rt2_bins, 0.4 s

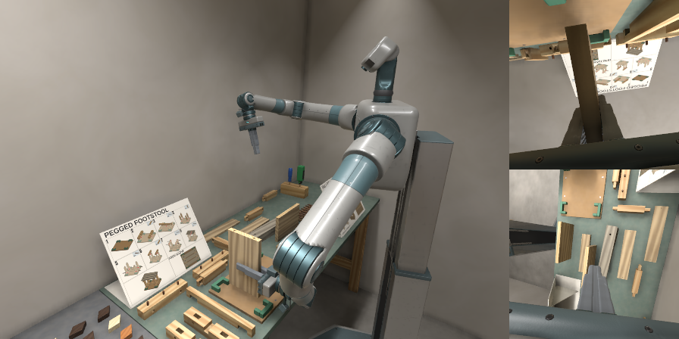R 577 -215 463, -27 14 -95, 89 -35 -30, 0. L 496 263 147, 94 -34 0, 34 94 0, 18. Base. Camera 192 1148 823, 27 -91 -31, -96 -28 1

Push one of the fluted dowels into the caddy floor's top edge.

0 128 128 128 128 128 128 255 129 127 128 128 128 128 255 128 128 128
